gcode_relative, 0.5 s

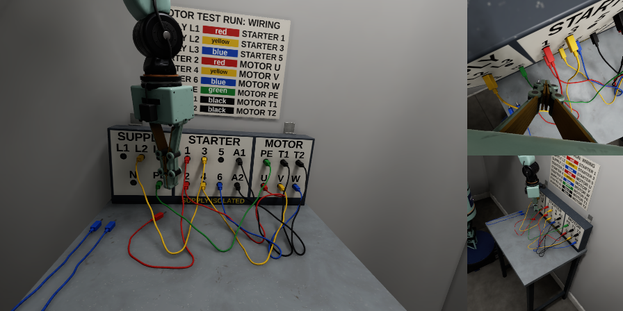R 669 -301 113, 13 -2 -99, -15 -99 0, 0. Base. Camera 155 -617 337, 93 27 -24, 29 -95 7

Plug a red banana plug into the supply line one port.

G91 G1 X-5.5 Y5.2 Z-61.6 A0.2 B-0.3 C-0.2 S21.0
